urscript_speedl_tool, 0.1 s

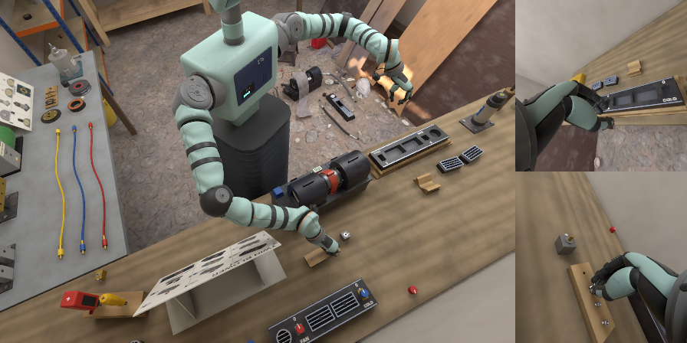R 172 951 268, 0 100 0, 84 0 -55, 2, tips 13 31 104, 20 46 106, 6 46 106. L 483 751 785, 0 100 0, -86 0 51, 16, tips 12 -25 105, 18 -53 105, 3 -53 105. Base. Camera 992, -7 84 54, 100 8 0

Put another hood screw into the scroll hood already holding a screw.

speedl(in_tool([-0.003, -0.007, -0.058, 0.00, 0.00, 0.00]), a=5) # right
rq_move(253) # right
set_thumb([0.000, 0.000, 0.000]) # right
set_index([0.000, 0.000, 0.000]) # right
set_middle([0.000, 0.000, 0.000]) # right
speedl(in_tool([0.000, 0.000, 0.000, 0.00, 0.00, 0.00]), a=5) # left
rq_move(204) # left
set_thumb([0.000, 0.000, 0.000]) # left
set_index([0.000, 0.000, 0.000]) # left
set_middle([0.000, 0.000, 0.000]) # left
set_base([0.000, 0.000, 0.00])
